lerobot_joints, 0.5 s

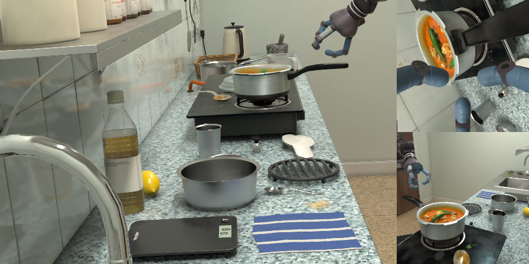R joints 78 49 82 2 -42 -147, 211 -737 1112, 18 -72 -67, 44 66 -60, 34, tips 0 -25 133, 22 13 133, -21 12 132. Torso joints 796. Camera 1680 517 1339, -60 -76 -23, -77 63 -8
{"j1.pos": 78.2, "j2.pos": 49.4, "j3.pos": 81.7, "j4.pos": 2.4, "j5.pos": -41.8, "j6.pos": -147.1, "grip.pos": 24, "thumb_x.pos": 0.0, "thumb_y.pos": -24.8, "thumb_z.pos": 132.5, "index_x.pos": 22.1, "index_y.pos": 12.9, "index_z.pos": 132.9, "middle_x.pos": -21.1, "middle_y.pos": 12.1, "middle_z.pos": 132.4, "t1.pos": 795.9}

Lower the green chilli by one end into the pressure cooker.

{"j1.pos": 78.3, "j2.pos": 41.2, "j3.pos": 73.2, "j4.pos": 2.5, "j5.pos": -41.9, "j6.pos": -147.2, "grip.pos": 24, "thumb_x.pos": 0.0, "thumb_y.pos": -24.5, "thumb_z.pos": 132.6, "index_x.pos": 22.1, "index_y.pos": 12.8, "index_z.pos": 133.0, "middle_x.pos": -21.2, "middle_y.pos": 12.2, "middle_z.pos": 132.4, "t1.pos": 795.9}
